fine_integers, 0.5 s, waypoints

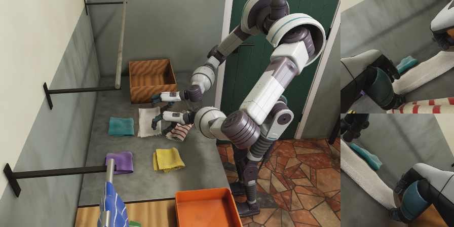R 605 -140 841, 52 -33 -79, 84 2 55, 45, tips 21 25 153, 30 90 155, 6 90 154. L 605 68 841, 52 -15 -84, -83 12 -54, 44, tips 22 -25 153, 30 -90 155, 6 -90 154. Base. Camera 666 1351 1913, -7 -79 -60, -100 10 -1
60479,-13975,84093,18252,16908,2231,4496,2137,2498,15339,2973,9023,15456,565,9045,15407,60514,6843,84149,-17720,20944,-6748,4434,2161,-2530,15325,3008,-9007,15459,562,-9002,15432,0,0,0

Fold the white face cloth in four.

59921,-14078,90628,19051,18489,143,4411,2137,2599,15338,2974,9104,15435,548,9100,15461,60030,6577,90737,-18962,22455,-4546,4455,2147,-2510,15326,3005,-9140,15457,564,-9163,15433,10,2,-1
